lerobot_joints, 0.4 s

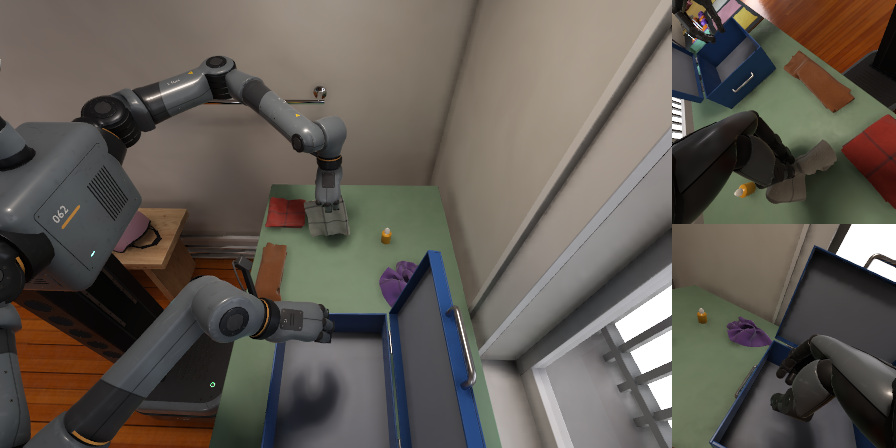R joints 33 63 -31 123 51 -70 60, 583 -170 193, -1 26 -96, 100 2 0, 22, tips 17 27 123, 25 66 125, 6 66 124, -14 66 121. L joints 77 64 -76 94 104 -72 -46, 591 213 147, 0 38 -93, -1 93 38, 0, tips 15 -35 124, 24 -49 124, 6 -49 125, -13 -47 121. Torso joints 621. Base. Camera 666 -450 825, -5 65 -76, 100 5 -2
{"right_j1.pos": 33.1, "right_j2.pos": 62.6, "right_j3.pos": -31.5, "right_j4.pos": 122.5, "right_j5.pos": 51.5, "right_j6.pos": -70.0, "right_j7.pos": 60.0, "right_grip.pos": 23, "right_thumb_x.pos": 16.7, "right_thumb_y.pos": 27.3, "right_thumb_z.pos": 123.2, "right_index_x.pos": 25.3, "right_index_y.pos": 66.2, "right_index_z.pos": 124.7, "right_middle_x.pos": 5.6, "right_middle_y.pos": 66.1, "right_middle_z.pos": 124.1, "right_ring_x.pos": -14.3, "right_ring_y.pos": 66.2, "right_ring_z.pos": 120.8, "left_j1.pos": 77.4, "left_j2.pos": 64.2, "left_j3.pos": -76.0, "left_j4.pos": 94.0, "left_j5.pos": 104.3, "left_j6.pos": -72.3, "left_j7.pos": -46.3, "left_grip.pos": 0, "left_thumb_x.pos": 15.5, "left_thumb_y.pos": -35.1, "left_thumb_z.pos": 124.3, "left_index_x.pos": 23.6, "left_index_y.pos": -48.7, "left_index_z.pos": 124.3, "left_middle_x.pos": 5.6, "left_middle_y.pos": -48.9, "left_middle_z.pos": 125.1, "left_ring_x.pos": -12.6, "left_ring_y.pos": -47.1, "left_ring_z.pos": 121.1, "t1.pos": 621.2, "forward.pos": 0.0, "left.pos": 0.0, "turn_left.pos": 0.0}

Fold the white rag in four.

{"right_j1.pos": 33.1, "right_j2.pos": 62.6, "right_j3.pos": -31.5, "right_j4.pos": 122.5, "right_j5.pos": 51.5, "right_j6.pos": -69.9, "right_j7.pos": 59.9, "right_grip.pos": 23, "right_thumb_x.pos": 16.8, "right_thumb_y.pos": 27.3, "right_thumb_z.pos": 123.2, "right_index_x.pos": 24.8, "right_index_y.pos": 66.2, "right_index_z.pos": 124.8, "right_middle_x.pos": 5.6, "right_middle_y.pos": 66.0, "right_middle_z.pos": 124.2, "right_ring_x.pos": -14.1, "right_ring_y.pos": 66.3, "right_ring_z.pos": 120.8, "left_j1.pos": 77.9, "left_j2.pos": 62.7, "left_j3.pos": -76.9, "left_j4.pos": 94.5, "left_j5.pos": 102.3, "left_j6.pos": -72.3, "left_j7.pos": -44.1, "left_grip.pos": 1, "left_thumb_x.pos": 18.9, "left_thumb_y.pos": -56.9, "left_thumb_z.pos": 116.5, "left_index_x.pos": 22.7, "left_index_y.pos": -36.9, "left_index_z.pos": 119.8, "left_middle_x.pos": 5.6, "left_middle_y.pos": -43.0, "left_middle_z.pos": 122.1, "left_ring_x.pos": -13.0, "left_ring_y.pos": -47.0, "left_ring_z.pos": 121.1, "t1.pos": 621.2, "forward.pos": 0.0, "left.pos": 0.0, "turn_left.pos": 0.0}
